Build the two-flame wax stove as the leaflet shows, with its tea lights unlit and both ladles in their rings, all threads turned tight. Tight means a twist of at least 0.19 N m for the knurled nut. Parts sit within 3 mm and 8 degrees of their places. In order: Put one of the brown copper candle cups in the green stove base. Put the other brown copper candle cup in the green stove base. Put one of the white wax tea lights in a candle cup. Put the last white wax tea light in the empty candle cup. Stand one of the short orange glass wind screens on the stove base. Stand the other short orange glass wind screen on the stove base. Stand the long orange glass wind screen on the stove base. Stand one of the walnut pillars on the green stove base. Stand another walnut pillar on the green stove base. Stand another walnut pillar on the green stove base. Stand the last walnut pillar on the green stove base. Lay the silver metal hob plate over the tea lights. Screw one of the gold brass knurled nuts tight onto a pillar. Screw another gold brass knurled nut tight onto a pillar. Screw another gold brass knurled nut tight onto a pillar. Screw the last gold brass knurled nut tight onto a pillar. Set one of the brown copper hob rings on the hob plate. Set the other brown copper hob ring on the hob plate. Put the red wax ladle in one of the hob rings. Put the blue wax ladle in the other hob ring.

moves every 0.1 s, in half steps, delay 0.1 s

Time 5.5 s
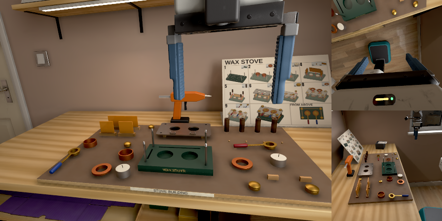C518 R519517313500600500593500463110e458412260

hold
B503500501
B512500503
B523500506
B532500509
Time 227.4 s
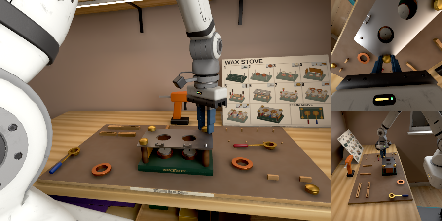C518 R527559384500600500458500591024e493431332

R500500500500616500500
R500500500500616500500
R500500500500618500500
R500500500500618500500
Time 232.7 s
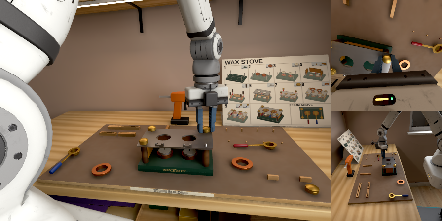C518 R527559384499600500600501495024e493431333

R500500500500618498500
R500500500500620500500
R498500500500620500500
R498500500500618500500
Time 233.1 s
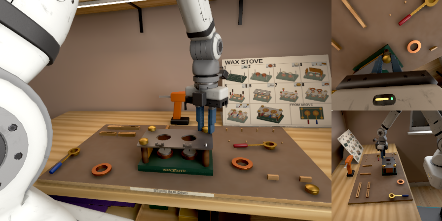C518 R527559384500600500559500419024e493431333

R498500500500618500500
R498500500500618500500
R498500500500618500500
R498500500500618500500
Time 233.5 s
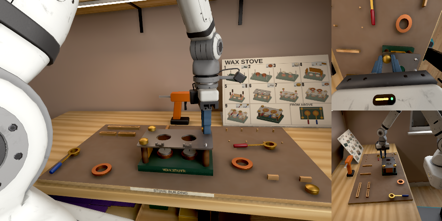C518 R527559384500600500485500401024e493431333

R498500500500616500500
R500500500500600500500
R500498500500580500500
R500498500500564500500
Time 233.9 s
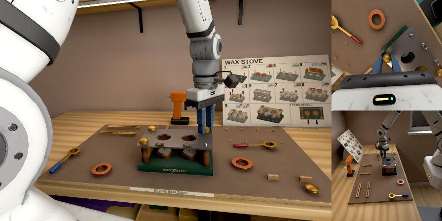C518 R527559384500600500418499443024e493431333

R500500500500552500500
R500500498500532498500
hold
R500500500500502500500
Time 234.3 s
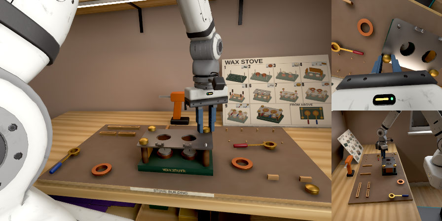C518 R527559384500600500403500477025e493431333

hold
hold
R500500500500502500510
hold
hold
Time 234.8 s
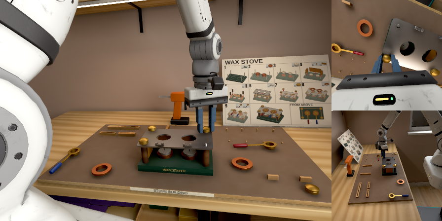C518 R527559384500600500402500479032e493431333

hold
R500488498
R500468498500498500500
R513456487500478500506
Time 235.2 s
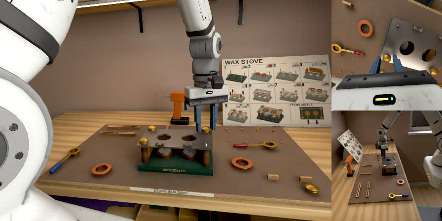C518 R527556384500600500402500478034e492430331

R534460468500448500500
R551472453500426500500
R557486448498418500500
R557496448498416500500
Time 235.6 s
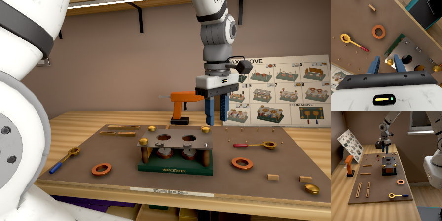C518 R537550375500600500424500435040e494427324

R557500448500414500500
R557500448500414500500
R557498448498414500500
R557500448498414500500
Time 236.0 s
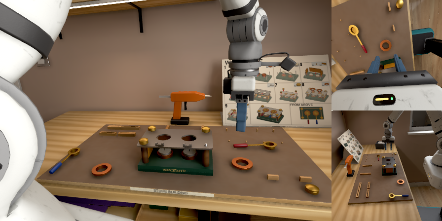C518 R547550366500600500471500404040e498427320

R557502448500414500500
R557506446500416500500
R557510446498416500500
R557518448498414500500
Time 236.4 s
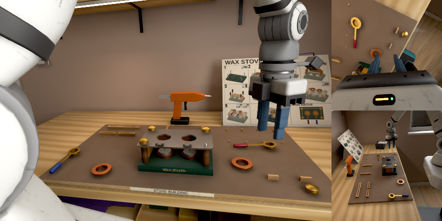C518 R560551354499600500534500406040e504428315

R557526448500414500500
R553540450500418500500
R549560455500426500500
R536570468500444498500
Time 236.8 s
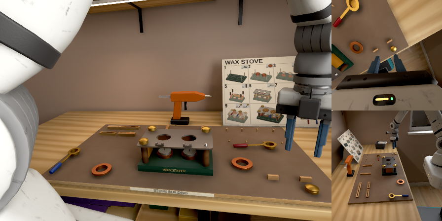C518 R573560342499600500586501449040e517435312

R519562483500470498500
R506538494500488498500
R500516498
R500502500500500500500
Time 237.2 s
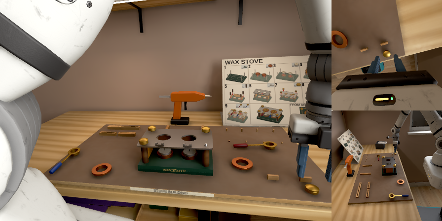C518 R576569340500600500592500462040e522439313

hold
hold
R500500500
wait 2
R500516500
